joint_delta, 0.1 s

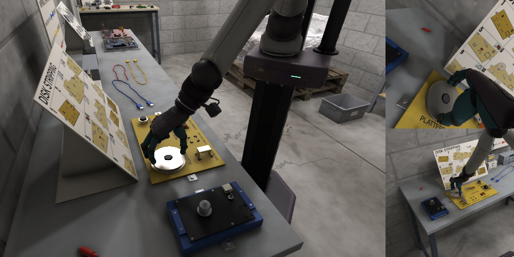R joints -9 51 -27 104 2 -4 35, 573 -154 36, 0 0 -100, 77 -64 0, 72, tips 15 3 124, 24 89 125, 6 92 125, -10 42 56, -22 42 51. Torso joints 758. Base. Camera 966 131 451, -73 -39 -56, -48 88 2

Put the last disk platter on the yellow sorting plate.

R501510502497502493502485t501528498i499487500m500486498r500500500l500500500 B500500500
